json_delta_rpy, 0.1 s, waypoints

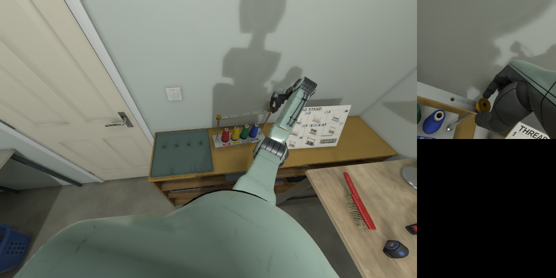R 869 -63 286, 2 3 -100, 94 35 3, 19, tips 19 30 149, 23 83 150, 8 54 84, -13 51 74. Base. Head 24 54. Camera 97 30 865, 54 24 -81, 41 -91 0

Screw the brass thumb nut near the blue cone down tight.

{"arm": {"position": {"x": 0.2, "y": -0.8, "z": 0.9}, "grip": 0.10, "thumb": {"thumb_x": -17.4, "thumb_y": 7.1, "thumb_z": -0.5}, "index": {"index_x": 16.5, "index_y": -6.7, "index_z": -0.5}, "middle": {"middle_x": 0.0, "middle_y": 0.0, "middle_z": -0.8}, "ring": {"ring_x": 0.0, "ring_y": 0.0, "ring_z": -0.8}}, "head": {"pan": -0.3, "tilt": 0.0}}
